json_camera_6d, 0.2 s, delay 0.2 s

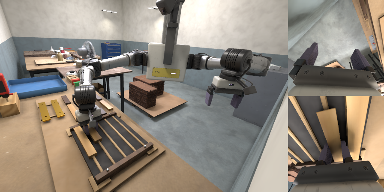R -245 152 594, -5 91 42, -76 24 -61, 29. L 318 27 530, -5 91 41, -99 -9 8, 94. Base. Camera 436, 5 -91 -41
{"right": {"position": [-0.245, 0.152, 0.594], "rotation": [0.652, 0.346, -0.675, -0.757, 0.237, -0.609], "gripper": 0.029}, "left": {"position": [0.318, 0.027, 0.530], "rotation": [-0.109, 0.404, -0.908, -0.993, -0.090, 0.079], "gripper": 0.094}, "base": [0.000, 0.000, 0.000]}

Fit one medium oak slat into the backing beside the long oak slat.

{"right": {"position": [-0.245, 0.149, 0.593], "rotation": [0.651, 0.347, -0.675, -0.757, 0.237, -0.608], "gripper": 0.044}, "left": {"position": [0.318, 0.027, 0.530], "rotation": [-0.109, 0.404, -0.908, -0.993, -0.090, 0.079], "gripper": 0.094}, "base": [0.000, 0.000, 0.000]}
